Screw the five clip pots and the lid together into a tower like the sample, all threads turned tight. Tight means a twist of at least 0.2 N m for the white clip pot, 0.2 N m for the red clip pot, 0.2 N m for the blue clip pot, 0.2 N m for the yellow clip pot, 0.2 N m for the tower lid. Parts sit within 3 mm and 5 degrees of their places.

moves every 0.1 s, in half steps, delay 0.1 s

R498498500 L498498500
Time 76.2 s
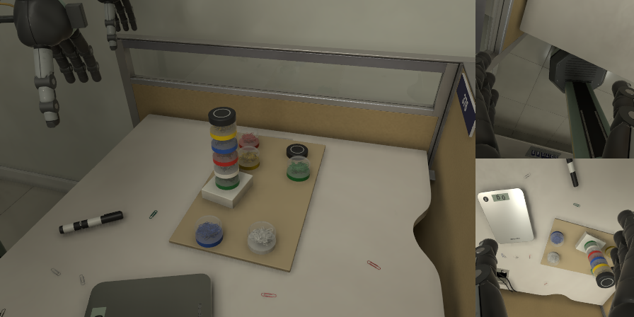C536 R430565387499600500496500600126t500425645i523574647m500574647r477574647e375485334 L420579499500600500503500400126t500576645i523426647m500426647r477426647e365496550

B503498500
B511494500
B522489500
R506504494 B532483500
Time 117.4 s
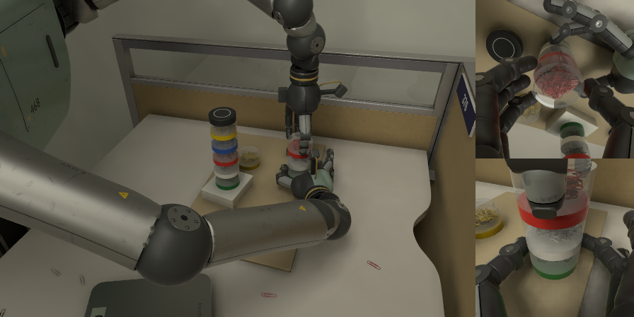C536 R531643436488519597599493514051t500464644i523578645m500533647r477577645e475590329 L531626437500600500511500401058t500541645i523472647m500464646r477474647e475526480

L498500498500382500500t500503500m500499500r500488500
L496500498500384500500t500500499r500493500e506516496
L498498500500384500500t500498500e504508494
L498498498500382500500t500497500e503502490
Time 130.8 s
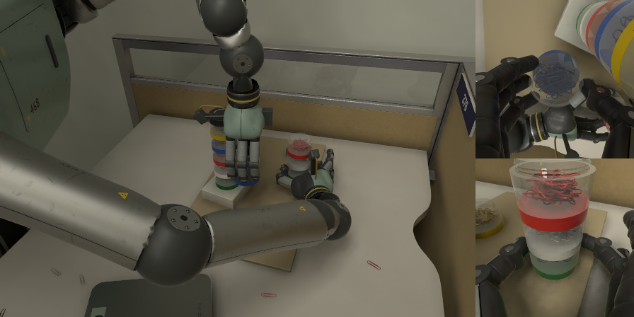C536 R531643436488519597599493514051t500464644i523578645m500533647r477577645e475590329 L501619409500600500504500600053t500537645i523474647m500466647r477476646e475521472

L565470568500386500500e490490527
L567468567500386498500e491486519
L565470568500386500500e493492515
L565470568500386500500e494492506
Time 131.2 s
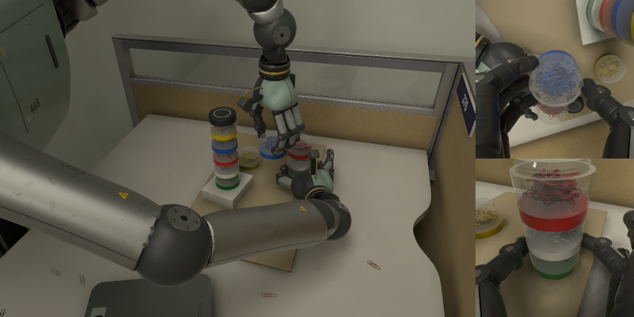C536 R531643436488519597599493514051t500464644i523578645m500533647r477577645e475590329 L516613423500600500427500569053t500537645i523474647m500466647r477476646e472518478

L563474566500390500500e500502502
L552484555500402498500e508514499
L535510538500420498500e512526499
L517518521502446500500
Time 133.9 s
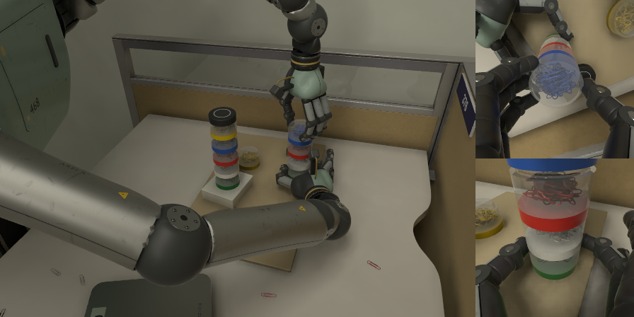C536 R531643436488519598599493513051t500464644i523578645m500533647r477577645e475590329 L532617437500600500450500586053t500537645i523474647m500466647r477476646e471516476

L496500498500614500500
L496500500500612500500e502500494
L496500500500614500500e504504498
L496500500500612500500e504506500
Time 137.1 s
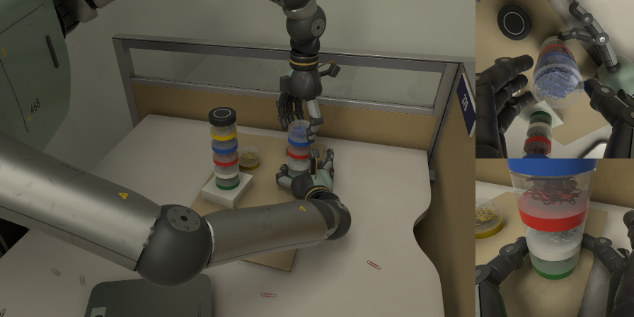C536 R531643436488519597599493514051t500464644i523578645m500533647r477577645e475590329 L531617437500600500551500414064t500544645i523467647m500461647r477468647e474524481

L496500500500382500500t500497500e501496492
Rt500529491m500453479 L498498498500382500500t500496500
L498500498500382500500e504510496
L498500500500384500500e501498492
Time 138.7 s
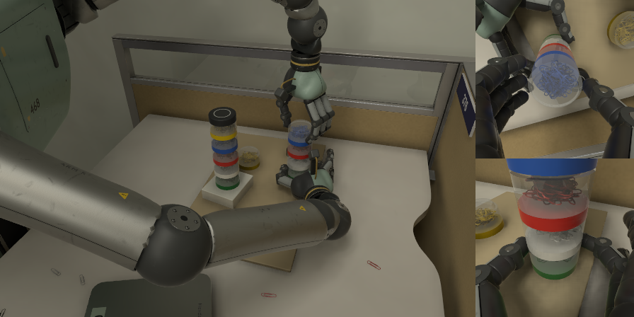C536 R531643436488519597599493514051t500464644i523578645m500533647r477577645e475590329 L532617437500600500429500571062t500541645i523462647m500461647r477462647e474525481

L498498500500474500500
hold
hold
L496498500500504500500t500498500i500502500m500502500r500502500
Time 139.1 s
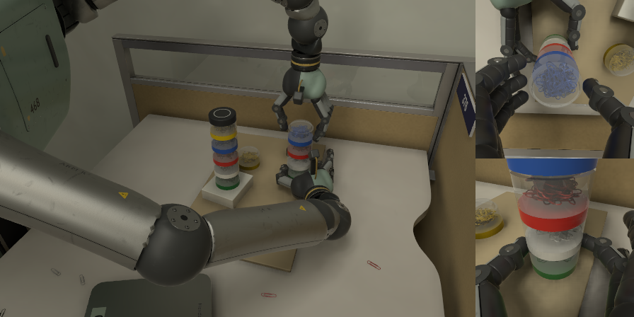C536 R531643436488519597599493514051t500464644i523578645m500533647r477577645e475590329 L532617437500600500406500535062t500541645i523462647m500461647r477462647e474524480

L496498500500508500500t500495500i500505500m500505500r500505500
L496498500500508500500
L496500500500506500500t500495500i500505500m500505500r500505500
L498500500500506498500t500500499i500505500m500501500r500505500
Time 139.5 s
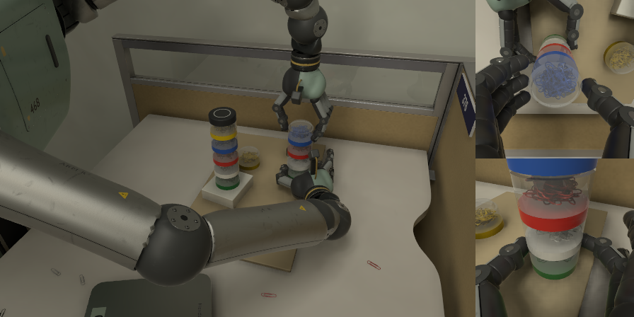C536 R531643436488519597599493514051t500464644i523578645m500533647r477577645e475590329 L531617437500600500408500539057t500539645i523464647m500464647r477464647e474524480

L498498500500508498500i500506500r500505500
L498498500500508500500i500506500r500505500
L498498500500508500500i500506500r500505500
L498498500500506500500i500506500r500505500
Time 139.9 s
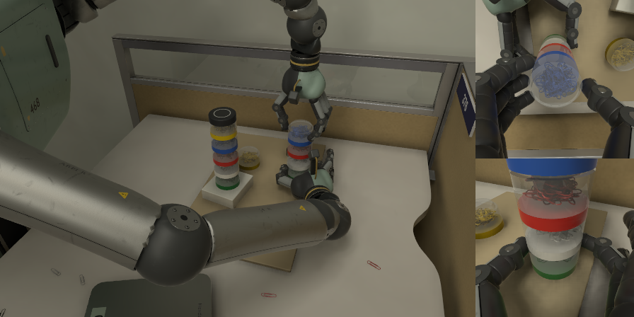C536 R531643436488519597599493514051t500464644i523578645m500533647r477577645e475590329 L531617437500600500410500543056t500538645i523470647m500464647r477470647e474524480

L496498500500514500500i500506500r500505500e499494490
L496500500500552500500i500501500r500505500
L496498498500594500500t500497500i500502499m500502500r500501500
L498498500500614500500t500492499i500505498m500504499r500502499e495476480
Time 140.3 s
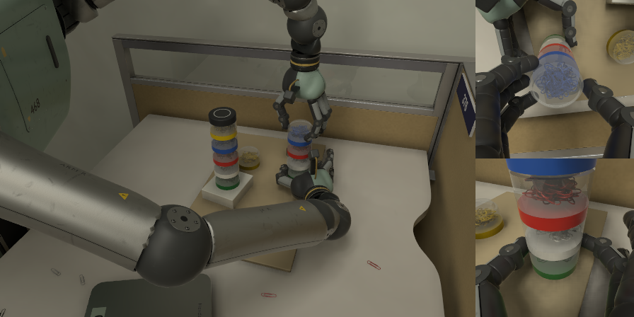C536 R531643436488519597599493514051t500464644i523578645m500533647r477577645e475590329 L531617437500600500420500560056t500539644i523474648m500465647r477475647e473522480

L498500500500616500500t500488499i500508498m500506499r500504499
L496500498500616500500t500487498i500508498m500506499r500505498
L496498500500616500500t500487498i500509498m500506499r500506498e497488486
L496498500500618500500m500507499e501498492
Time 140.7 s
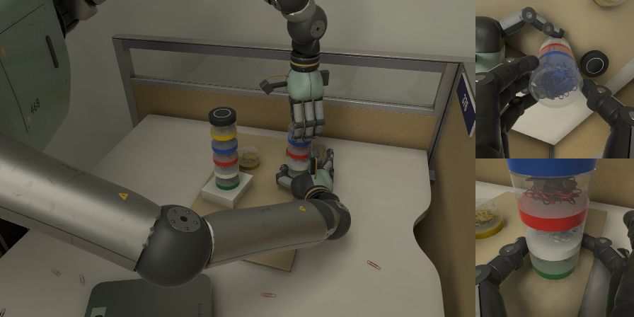C536 R531643436488519598599493513051t500464644i523578645m500533647r477577645e475590329 L531618437500600500492500600053t500537645i523475647m500466647r477475647e472517477

L496498500500618498500r500506499e502500496
L496498500500618498500e502500496
L496498502500616500500e504504496
L498500502500616500500e504504496
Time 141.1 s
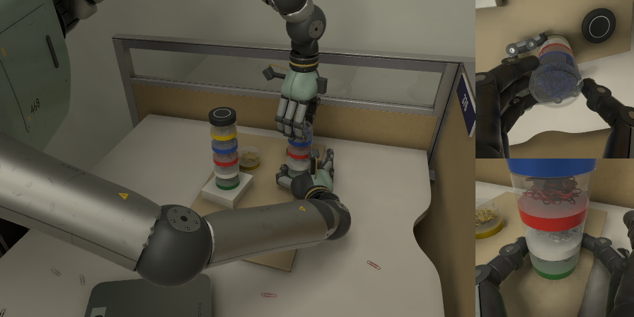C536 R531643436488519598599493513051t500464644i523578645m500533647r477577645e475590329 L531618437500600500571500570053t500537644i523475647m500467647r477476646e471515476

L498500502500616500500e502502494
L496498502502616500500e502504494
L498500500502616500500e502504494
L498500502500616500500e502500494
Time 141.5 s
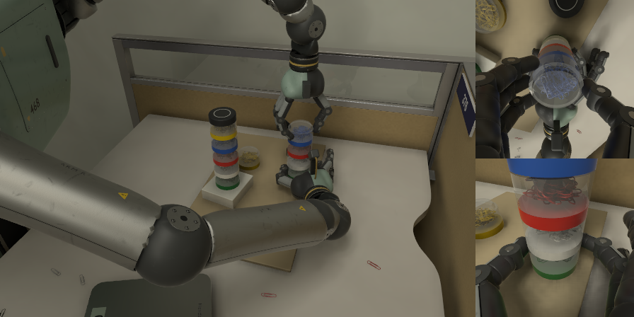C536 R531643436488519598599493513051t500464644i523578645m500533647r477577645e475590329 L531618437500600500600500491053t500537644i523475647m500467647r477476647e471515476

L498498502500614500500e502502496
L498500502500612500500e504506496
L500500502500610500500e504506496
L500500500500612500500e504504494
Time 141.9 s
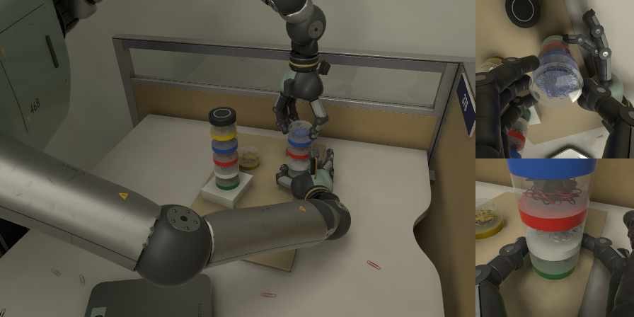C536 R531643436488519598599493513051t500464644i523578645m500533647r477577645e475590329 L531618437500600500560500420053t500537644i523475647m500467647r477476647e471515476

L498500500500610500500e504506496
L498500500500600500500e504512500
L498500500500584500500e506518506
L500500500500566498500m500506499r500501499
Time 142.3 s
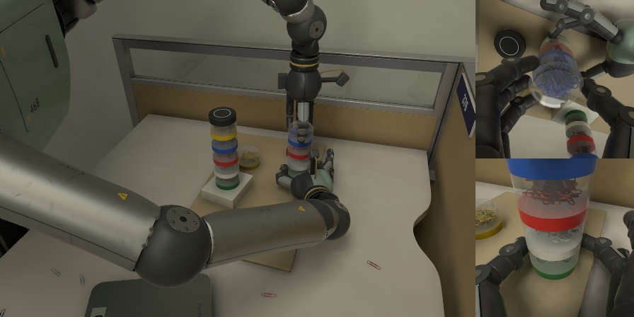C536 R531643436489519598599493513051t500464644i523578645m500532646r477577645e475591329 L531618437500600500493500400053t500537644i523475647m500467647r477477646e471515476

L500498500500552498500e504504494
L500498500500534500500i500512497r500499500
L500498498500516500500
hold
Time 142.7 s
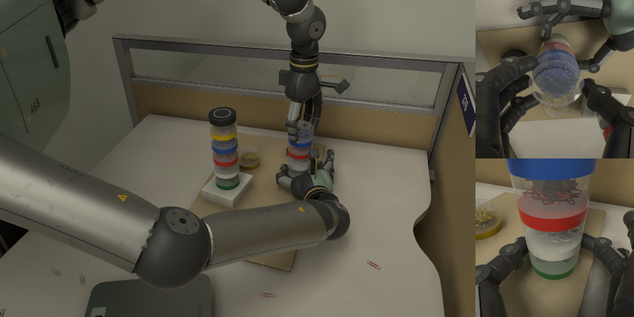C536 R532643436489519598599494512051t500464644i523578645m500532646r477577645e475591329 L531618437500600500451500413053t500537644i523473647m500467646r477478646e471516477

Li500511497r500502500
L498498500t500489499i500509498
L498498500500504500500t500495499i500504499m500502500r500501500
L498496500500506500500t500501500i500499500m500499500r500500499
L498496500500508500500r500499500
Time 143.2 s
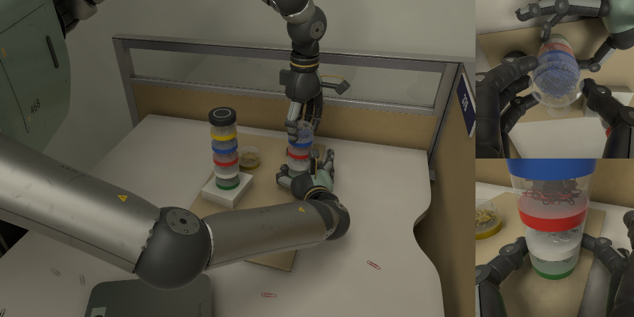C536 R532643436489519598599493512051t500464644i523578645m500532646r477577645e475591329 L531618437500600500448500415053t500538645i523474647m500467646r477477646e471516476

L498496500500510500500i500499500m500499500r500499500
L498482500500502500500t500501500i500499500m500499500r500498500
L498462500500490498500t500501500i500498500m500498500r500497500
L496440500498468498500t500505500i500494500m500494500r500493500
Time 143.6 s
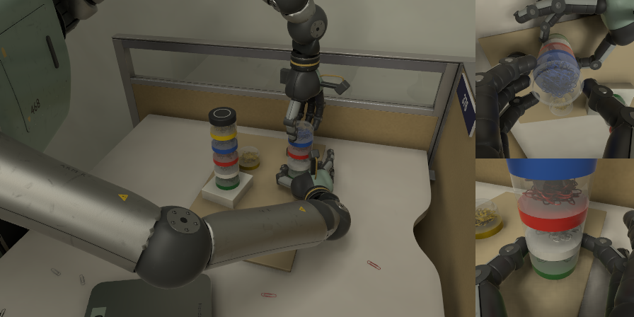C536 R532643436488519598599494513051t500464644i523578645m500532646r477577645e475590329 L531618437500600500444500417056t500539645i523472647m500465647r477476646e471515476

L494426500498446500500t500509500i500488499m500491500r500486500
L476440508500426502500t500511500i500483499m500489500r500481500
L449474520500414502500
L430518531500410502500t500504500m500496500r500490500
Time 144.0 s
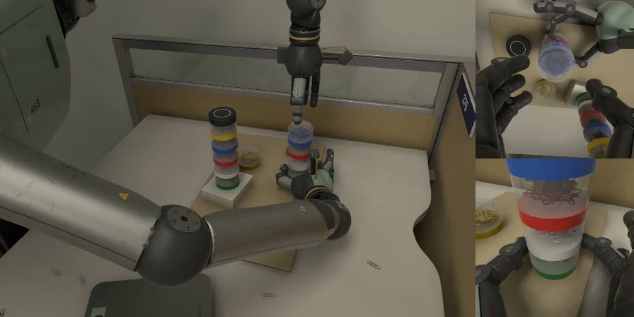C536 R531643436488519597599493514051t500464644i523578645m500532646r477577645e475590329 L530604438500600500479500402071t500546645i523462647m500458647r477464646e468510479

L422552536500406500500t500501500
L422572534500408500500t500498500
L426574531500410500500e493548565
L430568529500414502500
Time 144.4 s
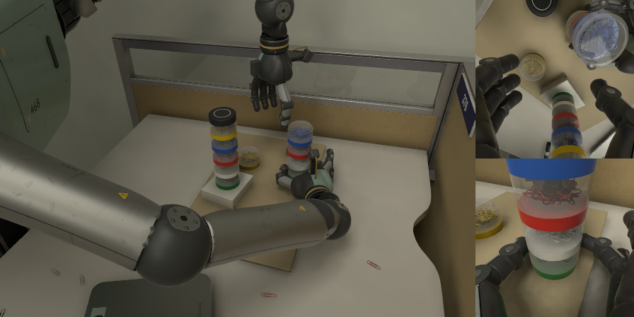C536 R531643436488519597599493514051t500464644i523578645m500532646r477577645e475590329 L514612445501600500545500411078t500550645i523454646m500454647r477454646e465517497

L440558524500426502500
L455554517500438500500
L473546510500452500500
L486532505500470500500
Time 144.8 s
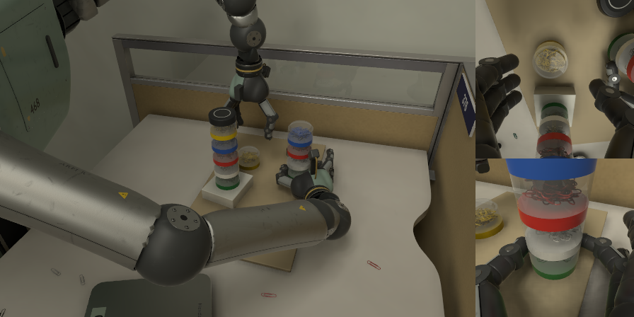C536 R531643436488519597599493514051t500464644i523578645m500532646r477577645e475590329 L502626450500600500586500449077t500548645i523454646m500454647r477454646e464526507

L494512502500486500500
hold
L498498498
hold
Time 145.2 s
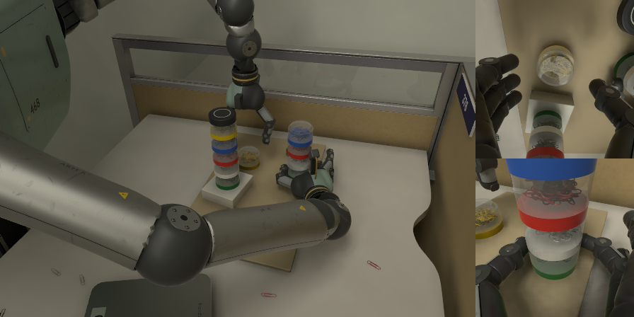C536 R531643436488519597599493514051t500464644i523578645m500532646r477577645e475590329 L500630451500600500592500462077t500548645i523454646m500454647r477454646e464529509

L498514496
L497534492
L497544492
L500542494e515520485
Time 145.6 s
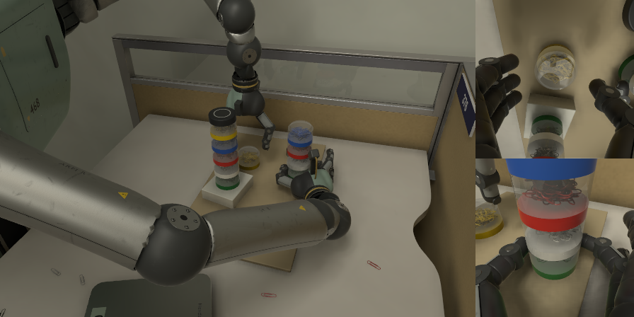C536 R531643436488519597599493514051t500464644i523578645m500532646r477577645e475590329 L500635450500600500592500462077t500548645i523454646m500454647r477454646e465532508

L500534498
L498528500
L496518500
L498506498
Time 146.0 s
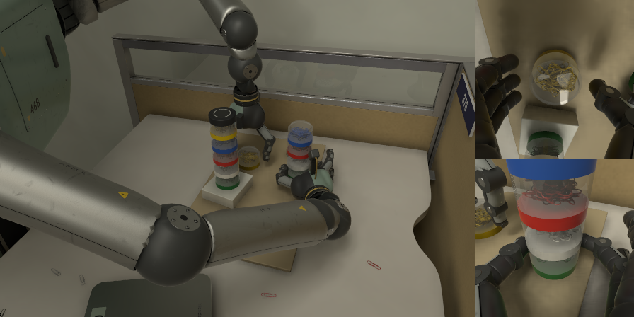C536 R531643436488519597599493514051t500464644i523578645m500532646r477577645e475590329 L500643450500600500592500462077t500548645i523454646m500454647r477454646e467535506

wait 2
L498498500t500499500i500501500m500501500r500501500
Lt500496500i500505500m500504500r500505500
Lt500495500m500505500
Li500505500m500505500r500505500
Lt500495500i500505500m500505500r500505500
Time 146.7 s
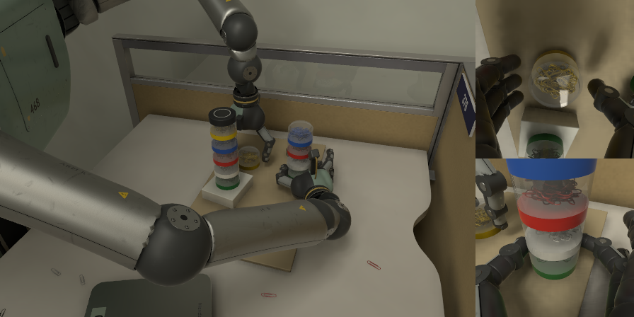C536 R531643436488519597599493514051t500464644i523578645m500532646r477577645e475590329 L500643450500600500592500462074t500547645i523456646m500456647r477456646e467536506

Lt500495500i500505500m500505500r500505500
Lt500495500i500505500m500505500r500505500
Lt500495500i500505500m500505500r500505500
Lt500495500i500505500m500505500r500505500
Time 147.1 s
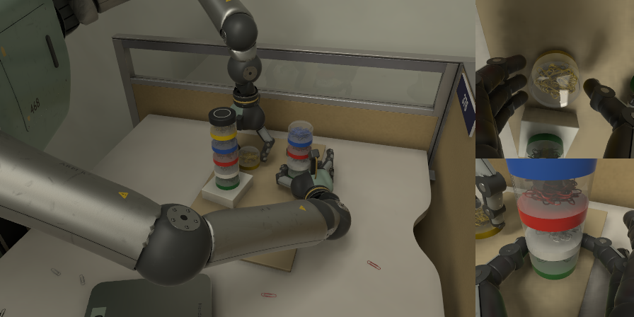C536 R531643436488519597599493514051t500464644i523578645m500532646r477577645e475590329 L500643450500600500592500462061t500541645i523462646m500462647r477462646e467536506

Lt500495500i500505500m500505500r500505500
Lt500495500i500505500m500505500r500505500
Lt500501500i500505500m500500499r500505500
Lt500501500i500505500r500505500
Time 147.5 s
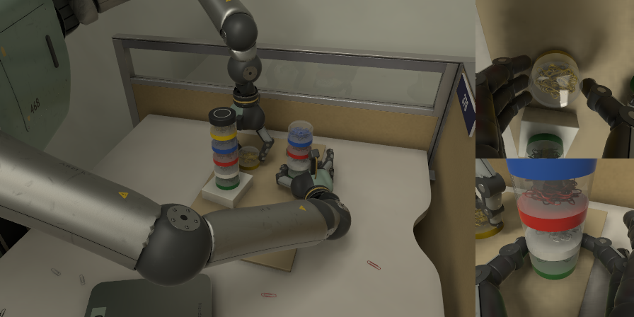C536 R531643436488519597599493514051t500464644i523578645m500532646r477577645e475590329 L500643450500600500592500462055t500538645i523468646m500465647r477468646e467536506

Li500505500r500505500
Li500505500r500505500
Li500505500r500505500
Li500499500m500500501r500504500
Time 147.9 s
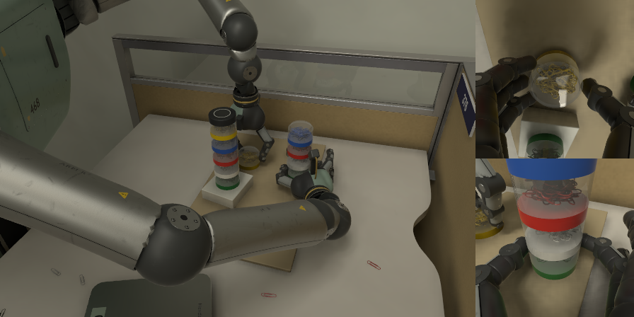C536 R531643436488519597599493514051t500464644i523578645m500532646r477577645e475590329 L500643450500600500592500462056t500539645i523472646m500464646r477473646e467536506

Lr500505500
Lt500498500i500501500r500501500
Lt500493499i500505499m500503499r500502499
Lt500488498i500507499m500506499r500504499
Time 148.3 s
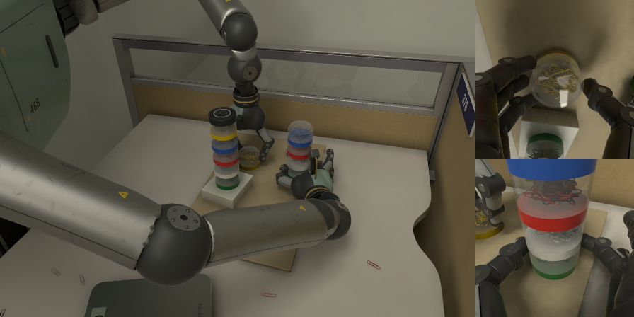C536 R531643436488519597599493514051t500464644i523578645m500532646r477577645e475590329 L500643450500600500592500462057t500539645i523472647m500464647r477476647e467536506

Lt500487498i500507499m500506499r500506498
Lt500487498i500507498m500506499r500507498
L498478500500484500500i500508498
L498452498500460500500
L498434498500432500500
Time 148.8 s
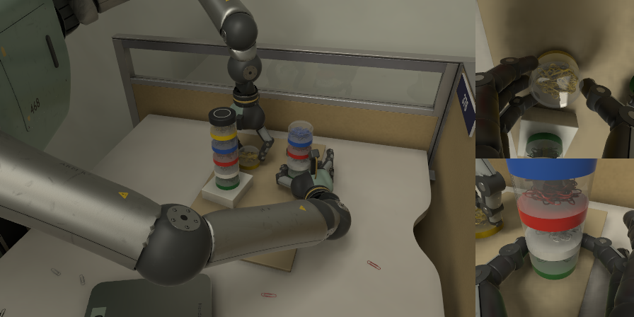C536 R531643436488519597599493514051t500464644i523578645m500532646r477577645e475590329 L500642450500600500594500466053t500537645i523474646m500466646r477476646e467536507

L498430500500406500500e488462501
L498430500500394500500e488454497
L498430498500394500500e485448493
L498432498500394500500e485450491
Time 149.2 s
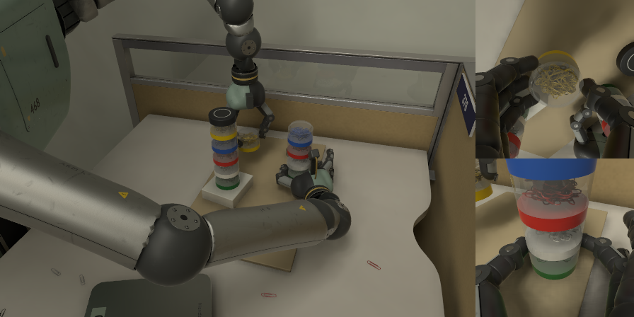C536 R531643436488519597599493514051t500464644i523578645m500532646r477577645e475590329 L500629450500600500598500519053t500537645i523474646m500466646r477476646e464528508

L498430498500392500500e483450489
L498430498500390500500e481448489
L502432498500392500500e483452487
L516438493498392500500e490454475
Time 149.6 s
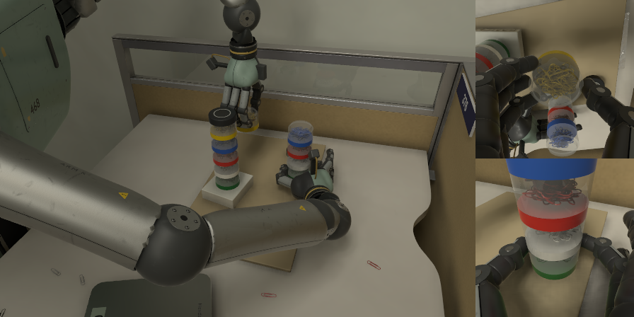C536 R531643436488519597599493514051t500464644i523578645m500532646r477577645e475590329 L500613450501600500546500589053t500537645i523474646m500466646r477476646e459516507

L533450486498392502500e504470466
L547468479500390502500e521488454
L556486476500392500500e528496448
L562496476500392500500e534506445
